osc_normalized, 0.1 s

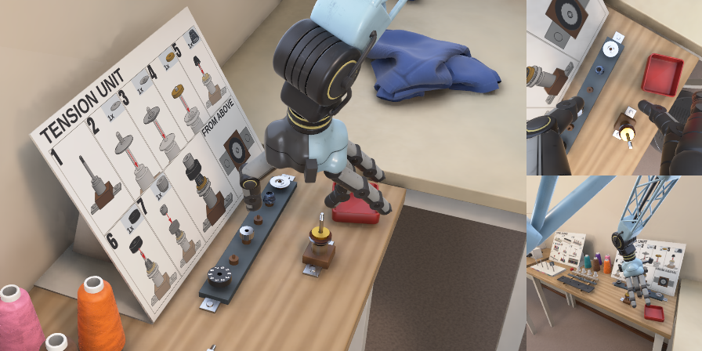R 657 -126 72, 9 -27 -96, -96 -28 -1, 94, tips 0 -65 176, 30 124 157, 0 52 178, -30 124 157. Camera 532 808 778, 15 -80 -58, -98 -20 2

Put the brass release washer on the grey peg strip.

[-0.032, 0.033, 0.002, 0.060, 0.007, -0.161, 0.02, 0.000, 0.016, 0.000, 0.000, 0.000, 0.000, 0.000, -0.024, -0.032, 0.000, 0.000, 0.000]
